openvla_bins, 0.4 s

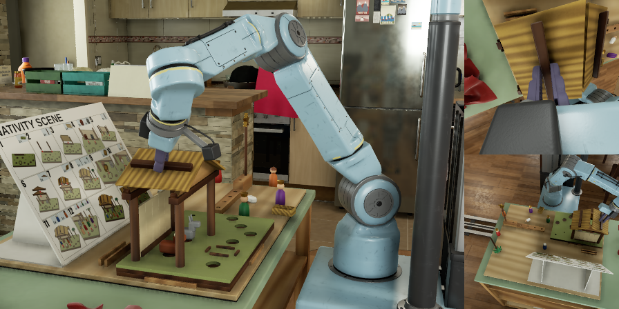R -130 17 995, -21 73 65, 26 -59 76, 13. Base. Camera 446, 0 -98 -21

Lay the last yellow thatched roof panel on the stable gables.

128 135 129 128 128 128 0 128 128 128
